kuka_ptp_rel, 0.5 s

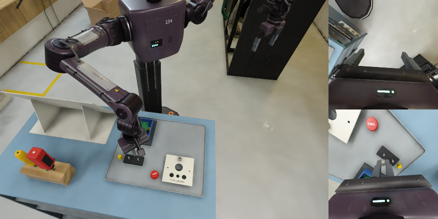R joints 111 49 -126 90 -70 13 -57, 519 -316 88, 0 -1 -100, 11 -99 1, 12. L joints 7 134 -8 109 -75 41 109, 365 464 293, 0 0 -100, 0 100 0, 110. Torso joints 775. Base. Camera 900 -367 822, -57 28 -78, 45 89 -1

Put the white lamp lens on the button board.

R: PTP_REL {A1 6.85, A2 8.96, A3 -3.78, A4 25.53, A5 0.62, A6 -7.67, A7 -24.80}
R: GRIP(0.0)
L: PTP_REL {A1 -0.12, A2 -0.08, A3 0.03, A4 0.01, A5 0.09, A6 -0.11, A7 0.09}
SET_torso({t1 0.8})
